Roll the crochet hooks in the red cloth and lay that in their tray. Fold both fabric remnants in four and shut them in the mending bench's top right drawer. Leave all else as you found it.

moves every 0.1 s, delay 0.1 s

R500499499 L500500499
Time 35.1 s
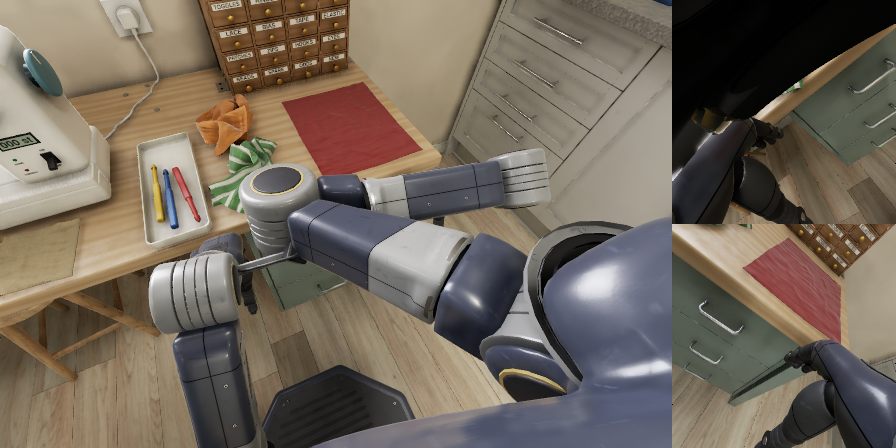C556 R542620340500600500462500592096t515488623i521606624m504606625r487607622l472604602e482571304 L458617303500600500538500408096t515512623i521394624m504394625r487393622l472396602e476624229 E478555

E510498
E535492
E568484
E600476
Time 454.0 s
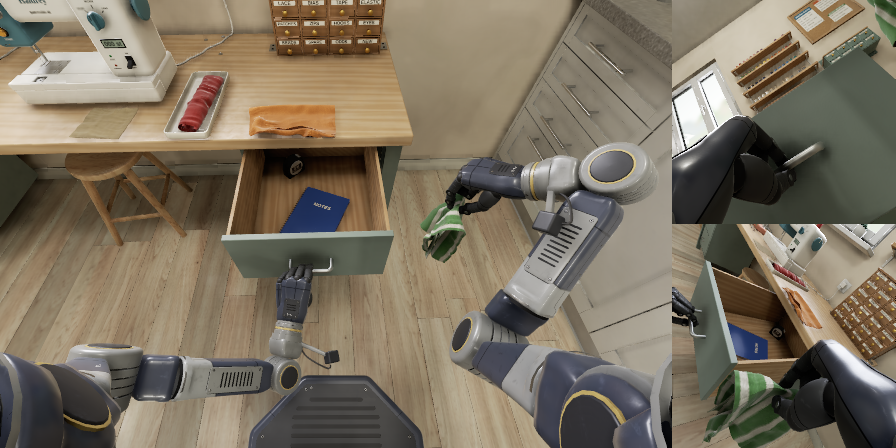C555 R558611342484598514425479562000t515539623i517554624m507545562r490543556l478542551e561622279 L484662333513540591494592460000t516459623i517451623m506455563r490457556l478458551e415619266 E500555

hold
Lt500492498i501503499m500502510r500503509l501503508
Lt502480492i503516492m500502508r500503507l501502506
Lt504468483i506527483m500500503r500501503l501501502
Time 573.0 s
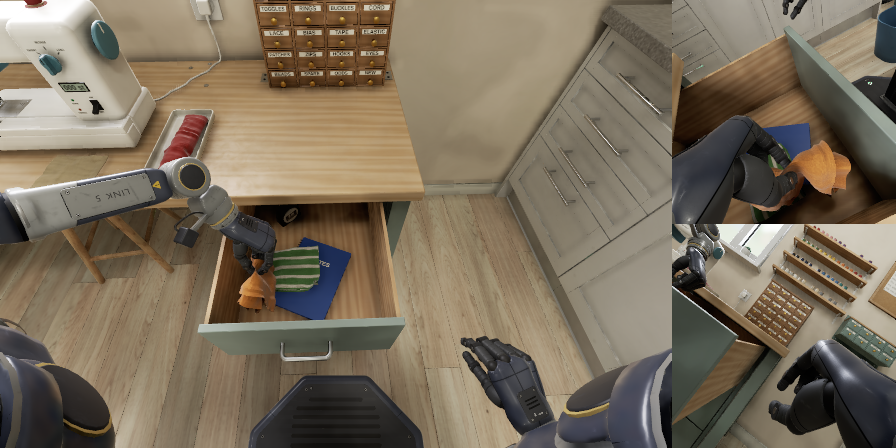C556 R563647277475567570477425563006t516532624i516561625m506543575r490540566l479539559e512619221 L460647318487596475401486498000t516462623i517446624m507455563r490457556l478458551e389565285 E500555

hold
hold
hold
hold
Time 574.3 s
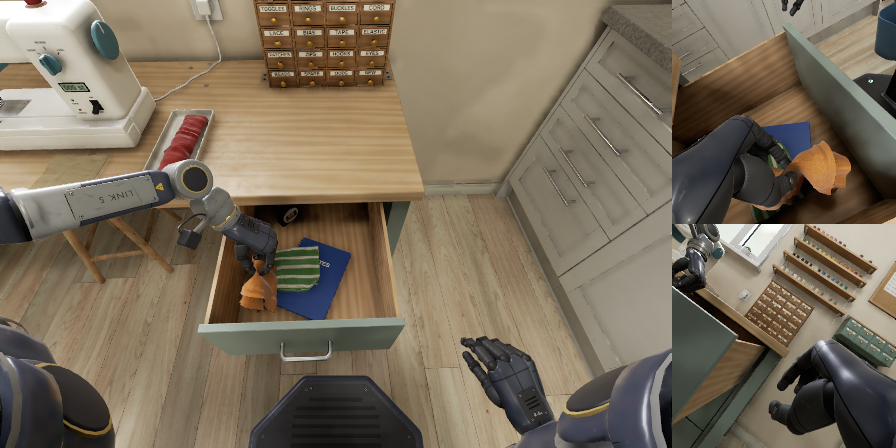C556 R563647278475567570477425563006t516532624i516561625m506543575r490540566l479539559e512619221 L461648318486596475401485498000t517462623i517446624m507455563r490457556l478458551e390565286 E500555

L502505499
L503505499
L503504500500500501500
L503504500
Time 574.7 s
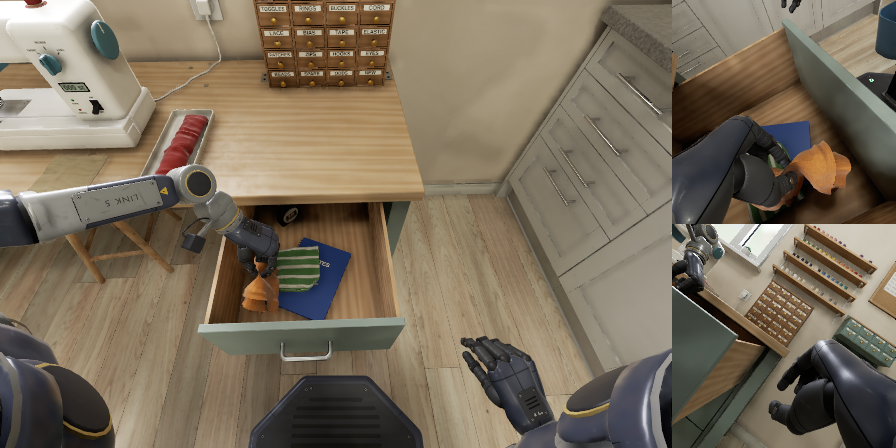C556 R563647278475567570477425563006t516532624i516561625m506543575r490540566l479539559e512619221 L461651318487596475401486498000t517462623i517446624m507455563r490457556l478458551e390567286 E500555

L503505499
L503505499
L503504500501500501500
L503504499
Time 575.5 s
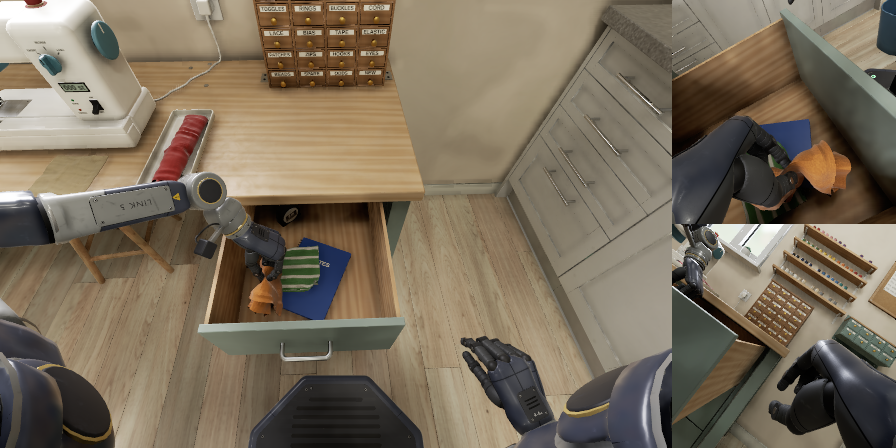C556 R563647278475567570477425563006t516532624i516561625m506543575r490540566l479539559e512619221 L464655318485596476401484498000t517462623i517446624m507455563r490457556l478458551e393568289 E500555

L504503500500500501500
L504503500
L505503499501500501500
L505503499
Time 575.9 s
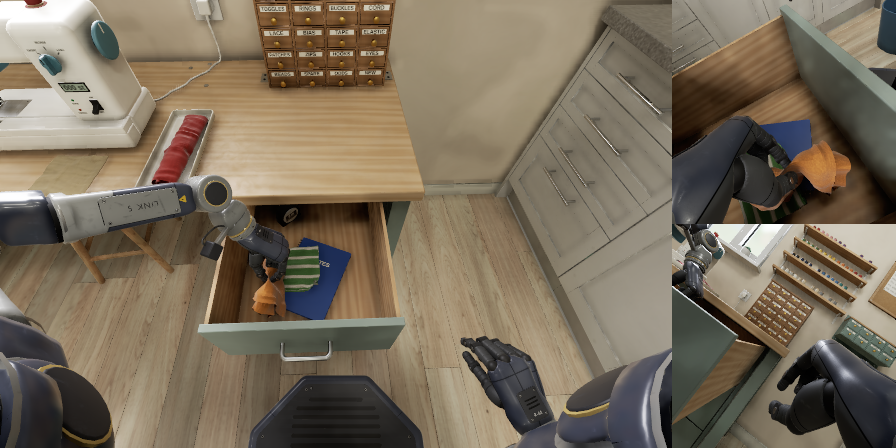C556 R563647278475567570477425563006t516532624i516561625m506543575r490540566l479539559e512619221 L465657318484596476401483497000t517462623i517446624m507455563r490457556l478458551e394569290 E500555

L505502499
L505502499500499501500
L506502499
L506502499
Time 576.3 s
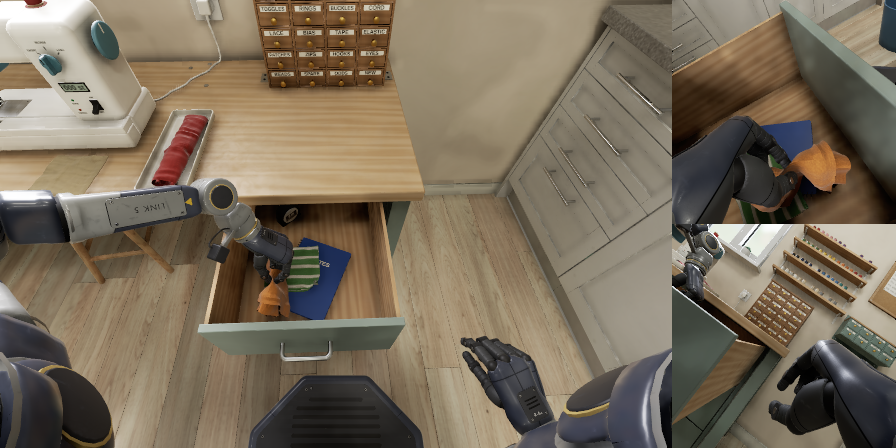C556 R563647278475567570477425563006t516532624i516561625m506543575r490540566l479539559e512619221 L467658318483596476402482497000t516462623i517446624m507455563r490457556l478458551e395569292 E500555

L506502500
L506501500500500501500
L506501499
L506501499
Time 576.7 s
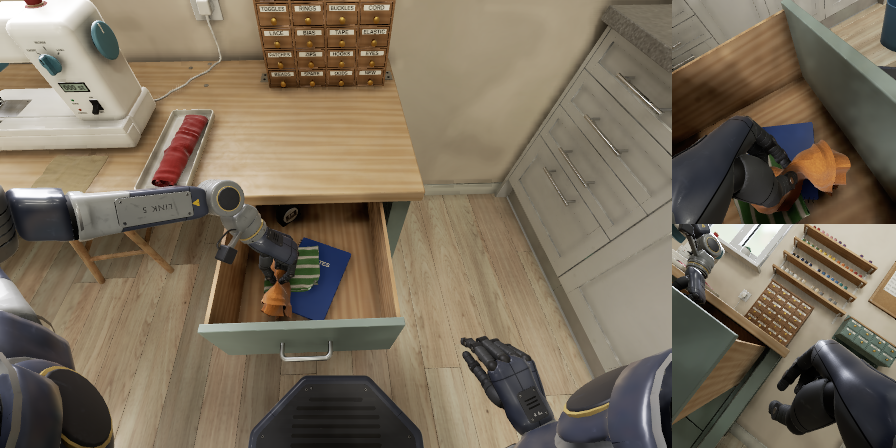C556 R563647278475567570477425563006t516532624i516561625m506543575r490540566l479539559e512619221 L470659318483595476402481497000t516462623i517446624m507455563r490457556l478458551e397570294 E500555

L506501499
L506500499500500501500
L506500499
L506501499
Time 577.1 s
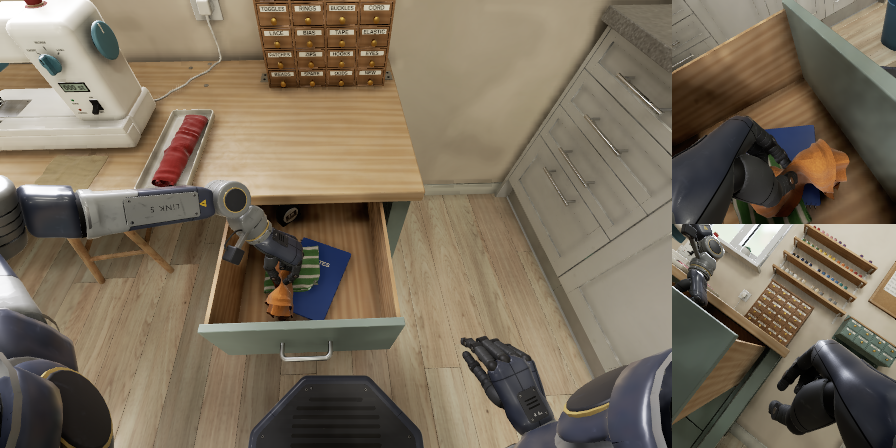C556 R563647277475567570477425563006t516532624i516561625m506543575r490540566l479539559e512619221 L472660318482595476402480497000t516462623i517446624m507455563r490457556l478458551e399570296 E500555

L506501499
L506500499
L506500500500500501500
L506501500
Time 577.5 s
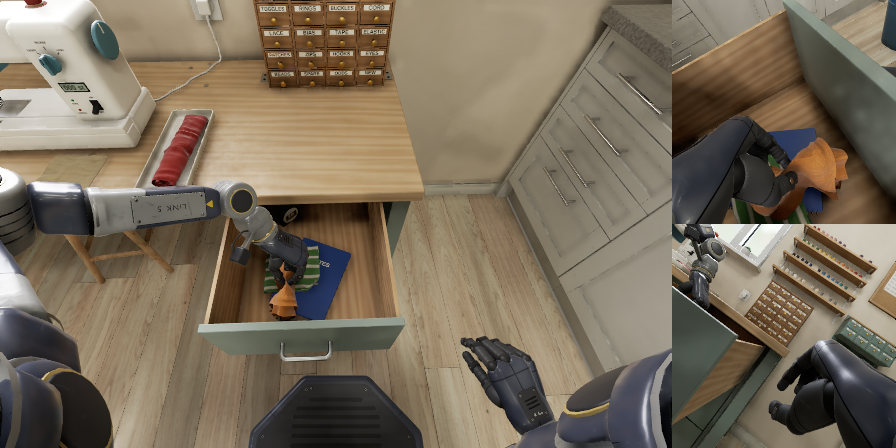C556 R563647277475567570477425563006t516532624i516561625m506543575r490540566l479539559e512619221 L475660318481595476402480497000t516462623i517446624m507455563r490457556l478458551e401570297 E500555

L506501499
L506500499
L506500499
L506500500
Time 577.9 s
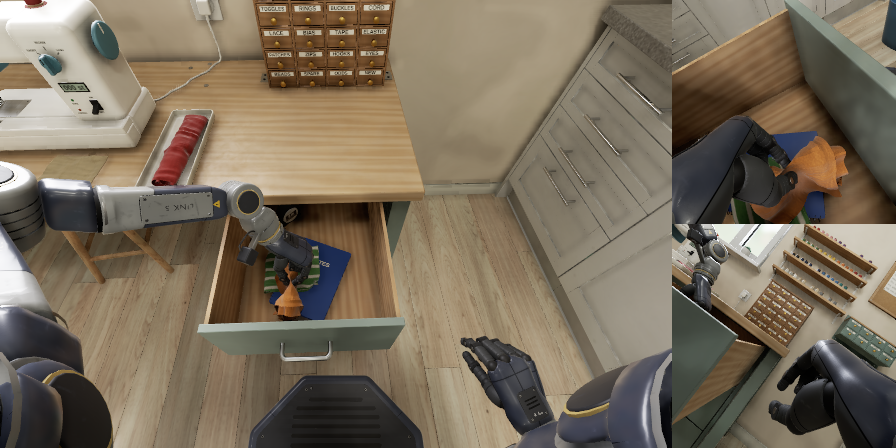C556 R563647277475567570477425563006t516532624i516561625m506543575r490540566l479539559e512619221 L477661318481595476402479497000t516462623i517446624m507455563r490457556l478458551e403570299 E500555

L506500499
L506500499
L506500499
L506500500
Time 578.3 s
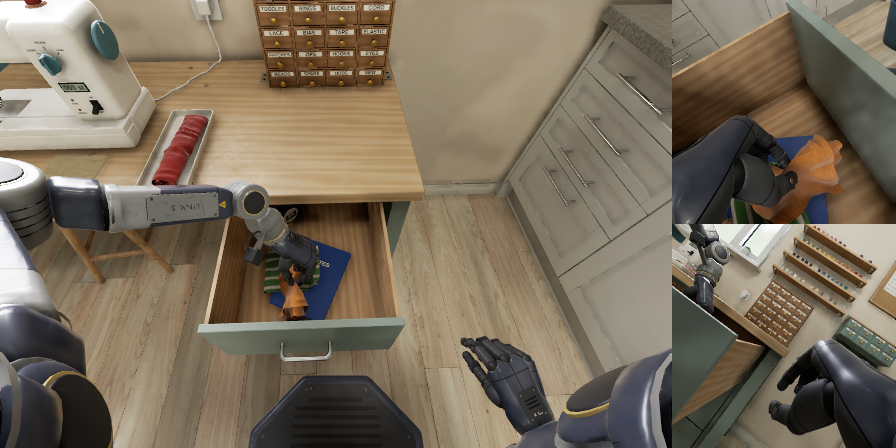C556 R563647277475567570477425563006t516532624i516561625m506543575r490540566l479539559e512619221 L480661318481595476402479497000t516462623i517446624m507455563r490457556l478458551e404570300 E500555

L506500500
L506500499
L506500499
L506500499
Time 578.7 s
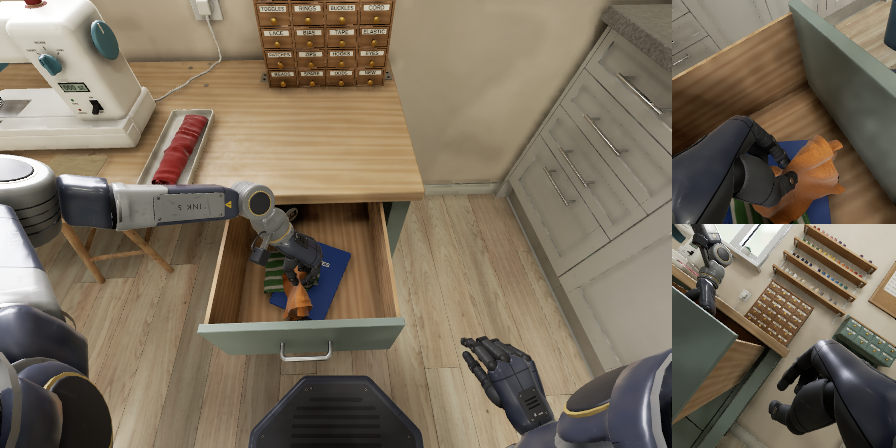C556 R563647277475567570477425563006t516532624i516561625m506543575r490540566l479539559e512619221 L482662318481595476402479497000t516462623i517446624m507455563r490457556l478458551e406571301 E500555

L506500499
L506500499
L506500499
L506500499
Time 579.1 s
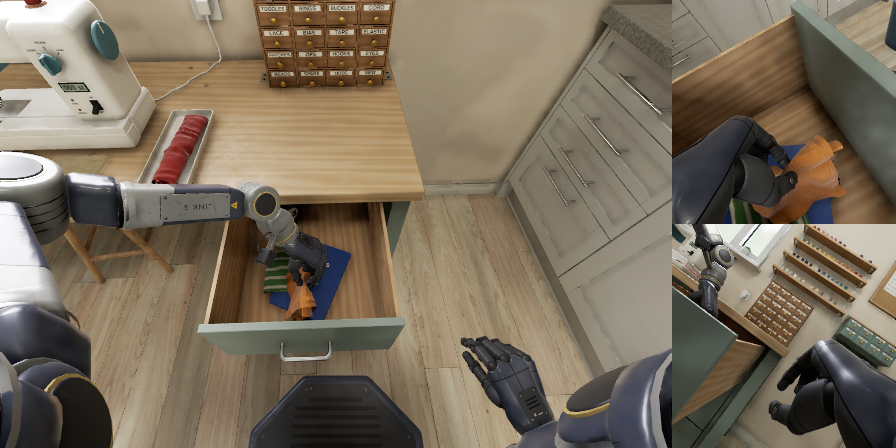C556 R563647277475567570477425563006t516532624i516561625m506543575r490540566l479539559e512619221 L485662318481595476402479497000t516462623i517446624m507455563r490457556l478458551e408571303 E500555

L505500500
L505500500
L506500499
L506500499
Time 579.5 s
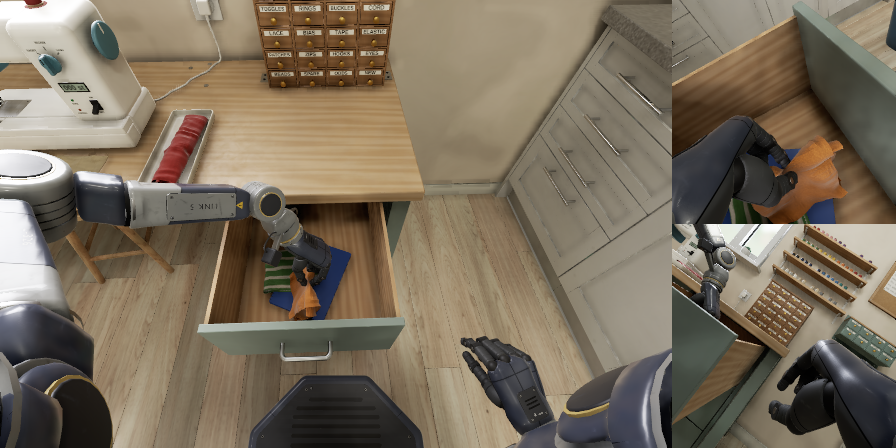C556 R563647277475567570477425563006t516532624i516561625m506543575r490540566l479539559e512619221 L487662318481595476402479497000t516462623i517446624m507455563r490457556l478458551e410571304 E500555

L506501499
L506501499e503505501
L506501499501500499500
L505501499
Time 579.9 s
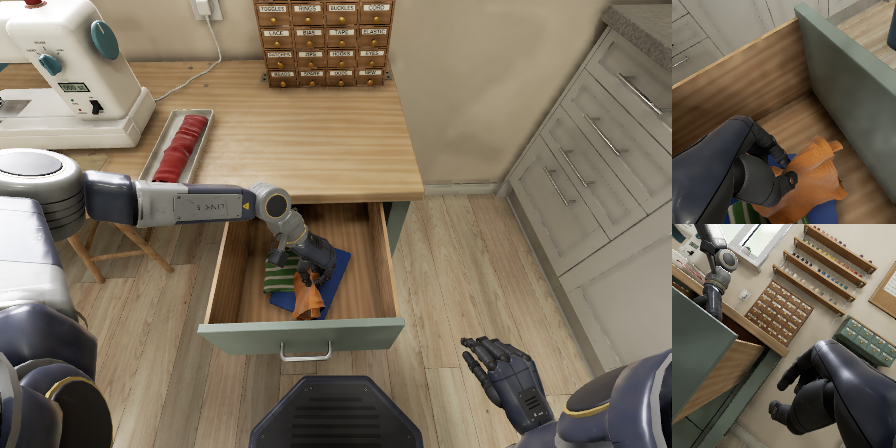C556 R563647277475567570477425563006t516532624i516561625m506543575r490540566l479539559e512619221 L489663318481595476402479497000t516462623i517446624m507455563r490457556l478458551e412572305 E500555

L505501499
L506501500
L506501500
L505501499
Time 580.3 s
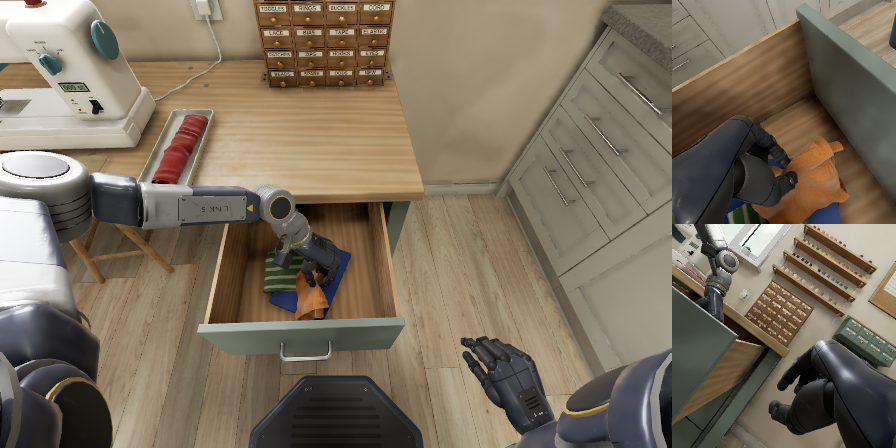C556 R563647277475567570477425563006t516532624i516561625m506543575r490540566l479539559e512619221 L492663318481595476402480497000t516462623i517446624m507455563r490457556l478458551e413573305 E500555

L505501499501500499500
L505502499
L506502499
L506502499
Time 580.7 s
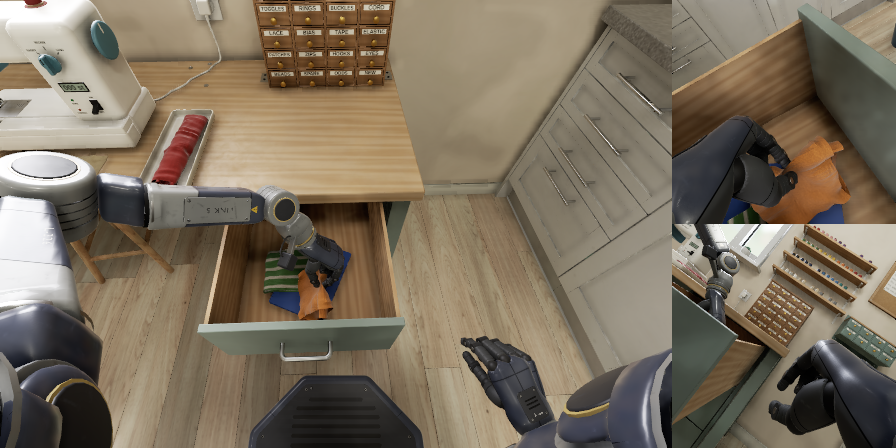C556 R563647277475567570477425563006t516532624i516561625m506543575r490540566l479539559e512619221 L494664318482596477402481497000t517462623i517446624m507455563r490457556l478458551e414574306 E500555

L505502499500500499500
L505502500
L505501500
L505501499
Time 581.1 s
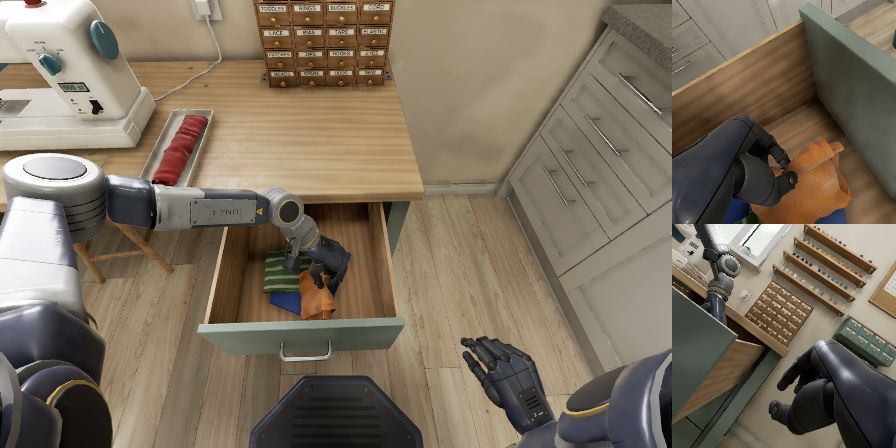C556 R563647277475567570477425563006t516532624i516561625m506543575r490540566l479539559e512619221 L496665318483596477402482497000t517462623i517446624m507455563r490457556l478458551e416575307 E500555

L505502499501500499500
hold
L501500499
hold
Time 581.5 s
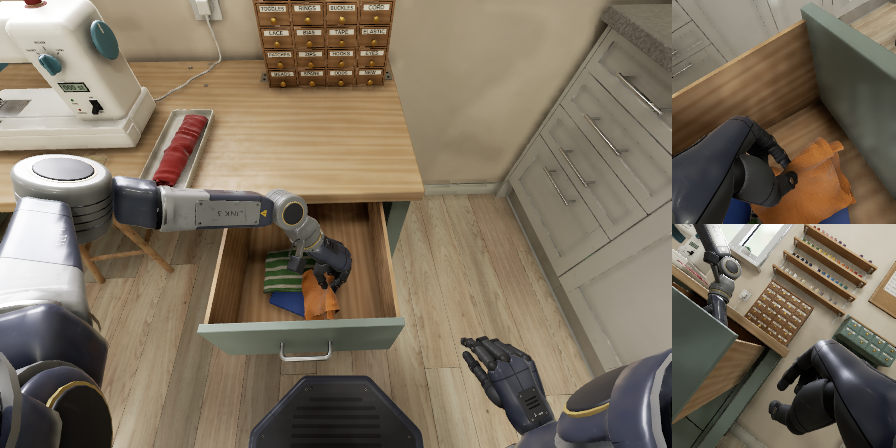C556 R563647277475567570477425563006t516532624i516561625m506543575r490540566l479539559e512619221 L498666317484596478402483497000t517462623i517446624m507455563r490457556l478458551e417576307 E500555

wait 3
L501500500
L503501500
L505502499
L505503499501501499500
L505503499
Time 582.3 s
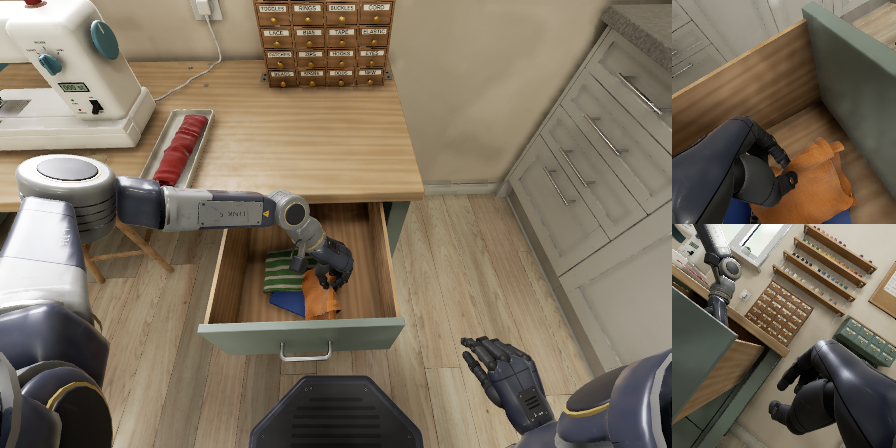C556 R563647277475567570477425563006t516532624i516561625m506543575r490540566l479539559e512619221 L499667318484596478402483497000t517462623i517446624m507455563r490457556l478458551e418576307 E500555

L505503499500500499500
L505503499500500499500
L504503499501500499500
L504502500501500499500
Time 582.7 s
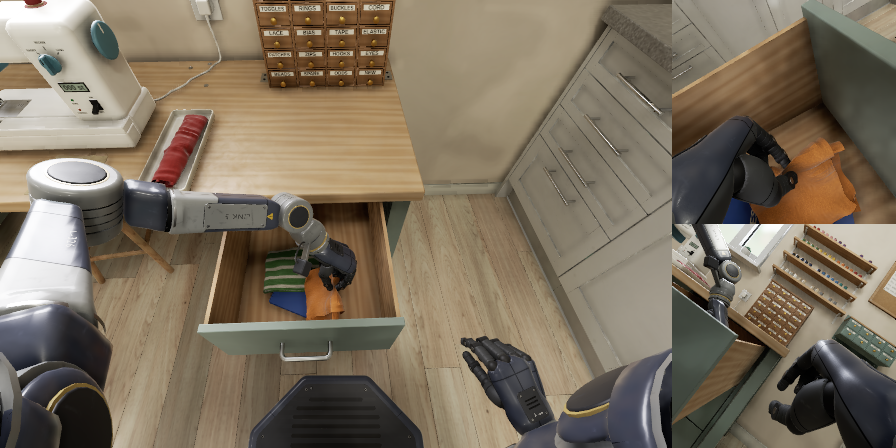C556 R563647277475567570477425563006t516532624i516561625m506543575r490540566l479539559e512619221 L502668317485596478401484497000t517462623i517446624m507455563r490457556l478458551e420578308 E500555

L504503499
L505503499500500499500
L505503499
L504503499501500499500
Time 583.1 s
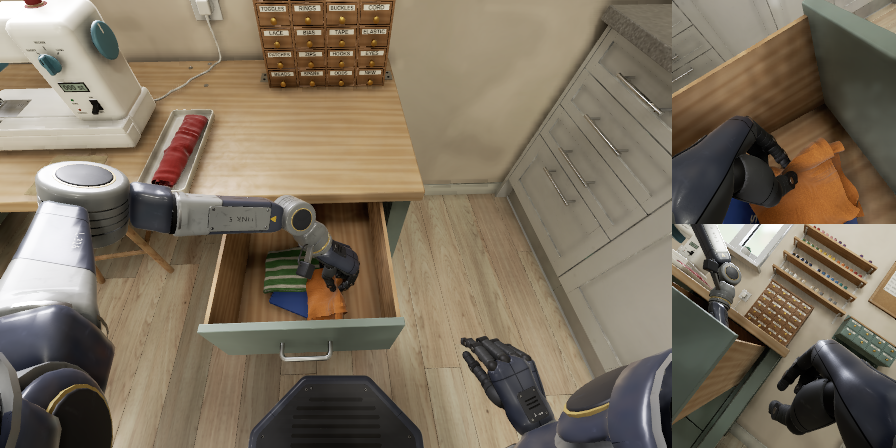C556 R563647277475567570477425563006t516532624i516561625m506543575r490540566l479539559e512619221 L503670317487597479401486497000t517462623i517446624m507455563r490457556l478458551e421580308 E500555

L504503499
L504503499501500499500
L504503500
L504504500500501499500
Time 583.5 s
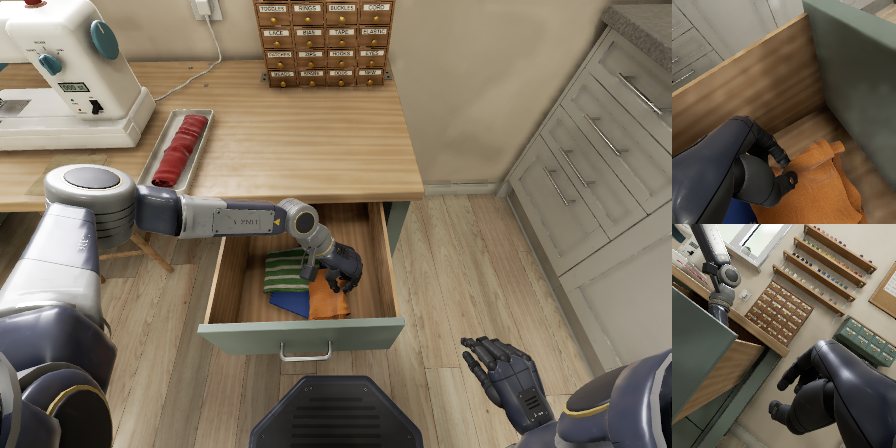C556 R563647277475567570477425563006t516532624i516561625m506543575r490540566l479539559e512619221 L505671317488597480401487497000t517462623i517446624m507455563r490457556l478458551e422581308 E500555

L504504499
L504503499501500499500
L504503499
L504504499501500499500
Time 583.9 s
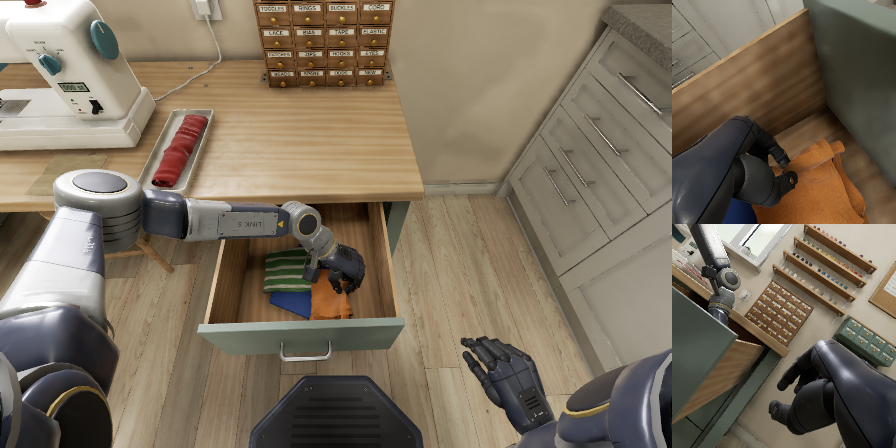C556 R563647277475567570477425563006t516532624i516561625m506543575r490540566l479539559e512619221 L507673318489597480401488498000t517462623i517446624m507455563r490457556l478458551e423583308 E500555

L503504499501500498500
L503504499
L503504500
L504503500501500499500
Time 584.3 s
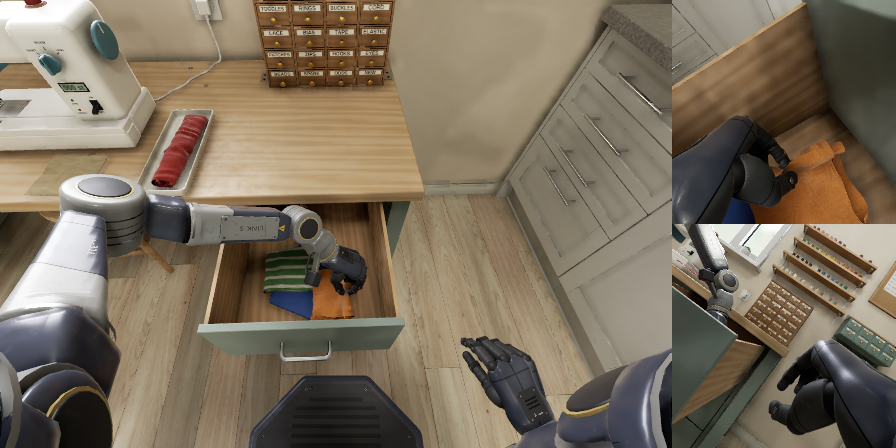C556 R563647277475567570477425563006t516532624i516561625m506543575r490540566l479539559e512619221 L508675317491598481401490497000t517462623i517446624m507455563r490457556l478458551e424585307 E500555

L504503499
L503504499501500499500
L503505499
L503505499500500498500
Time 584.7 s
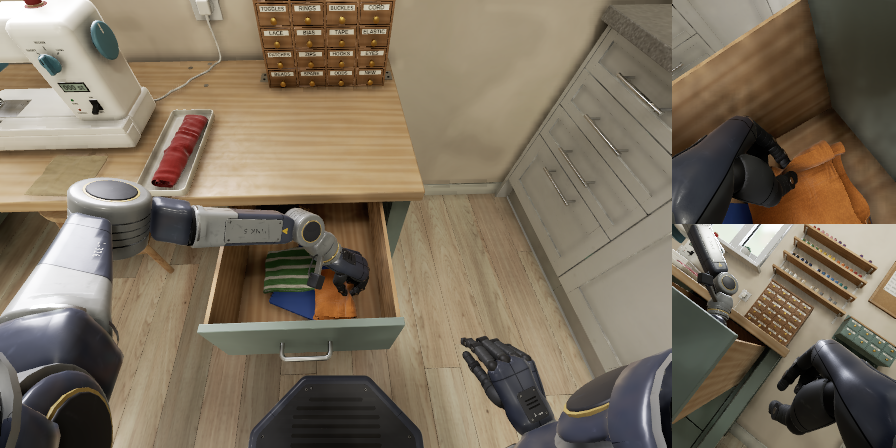C556 R563647277475567570477425563006t516532624i516561625m506543575r490540566l479539559e512619221 L510677317492598482400492497000t517462623i517446624m507455563r490457556l478458551e425586307 E500555

L503504499
L502504499501500499500
L503504499
L503504499501500499500
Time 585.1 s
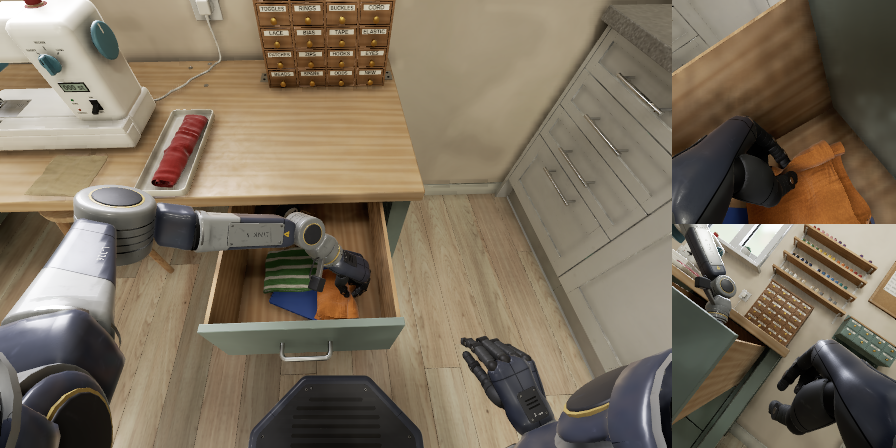C556 R563647277475567570477425563006t516532624i516561625m506543575r490540566l479539559e512619221 L512679317494598483400494497000t517462623i517446624m507455563r490457556l478458551e425589306 E500555

L503504500
L502504500501500499500
L503504499
L502504499501500499500
